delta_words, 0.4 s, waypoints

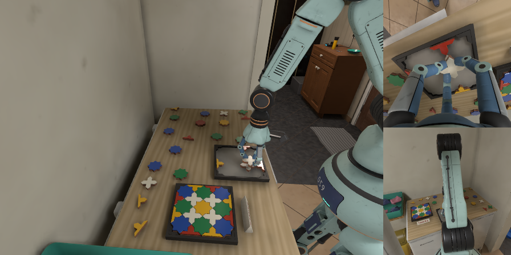R 226 525 626, 0 100 -1, -83 0 -55, 22, tips 0 -8 146, 21 12 146, -21 12 147. Base. Camera 591, -1 52 85, 100 1 0

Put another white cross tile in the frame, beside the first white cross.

R down 4 away 64 tipaway 1 ccw 7 close 15t500504498i494497497m507496497 B500500500
